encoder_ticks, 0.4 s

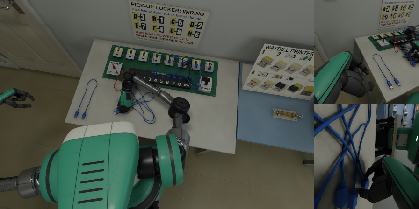R joints 66 22 -68 77 112 -101 -156, 397 21 13, -19 66 -72, -96 -28 -1, 18, tips 15 24 124, 15 69 125, 7 44 74, -10 40 66, -22 39 60. L joints 78 98 -66 88 143 -74 -25, 424 431 215, -19 -58 -79, -92 38 -5, 9, tips 15 -29 124, 15 -64 126, 7 -43 74, -10 -40 66, -21 -39 59. Torso joints 208. Base. Camera 43 -156 1061, 32 -4 -95, -14 -99 0
2803,2294,1272,2930,3323,895,277,18,15,24,124,15,69,125,7,44,74,-10,40,66,-22,39,60,2936,3162,1295,3054,3678,1200,1759,9,15,-29,124,15,-64,126,7,-43,74,-10,-40,66,-21,-39,59,208,0,0,2048

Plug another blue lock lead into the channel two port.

2801,2282,1270,2926,3317,903,282,18,16,23,124,15,70,126,7,43,74,-10,40,66,-21,39,60,2936,3161,1295,3052,3678,1200,1759,9,15,-29,124,16,-64,126,7,-43,74,-10,-40,66,-21,-39,59,208,0,0,2048
